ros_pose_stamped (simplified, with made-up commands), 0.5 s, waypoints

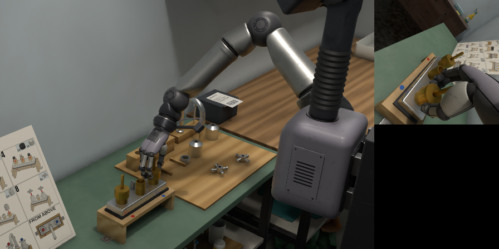R 466 -7 123, 0 -1 -100, 14 99 -1, 30, tips 11 17 104, 21 59 105, 6 60 106, -8 34 50. Base. Camera -210 1127 928, 41 -79 -45, -87 -49 7
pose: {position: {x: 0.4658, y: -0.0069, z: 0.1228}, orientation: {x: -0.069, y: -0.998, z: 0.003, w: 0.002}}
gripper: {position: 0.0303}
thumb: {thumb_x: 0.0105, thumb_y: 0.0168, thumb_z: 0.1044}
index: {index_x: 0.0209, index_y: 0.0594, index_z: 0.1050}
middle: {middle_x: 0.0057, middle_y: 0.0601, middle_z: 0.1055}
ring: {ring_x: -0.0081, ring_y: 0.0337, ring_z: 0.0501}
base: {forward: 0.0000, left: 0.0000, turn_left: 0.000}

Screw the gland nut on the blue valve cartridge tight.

pose: {position: {x: 0.4658, y: -0.0072, z: 0.1231}, orientation: {x: -0.086, y: -0.996, z: 0.004, w: -0.002}}
gripper: {position: 0.0154}
thumb: {thumb_x: 0.0170, thumb_y: 0.0399, thumb_z: 0.0974}
index: {index_x: 0.0191, index_y: 0.0484, index_z: 0.1022}
middle: {middle_x: 0.0050, middle_y: 0.0472, middle_z: 0.1012}
ring: {ring_x: -0.0081, ring_y: 0.0347, ring_z: 0.0480}
base: {forward: 0.0001, left: 0.0000, turn_left: 0.000}
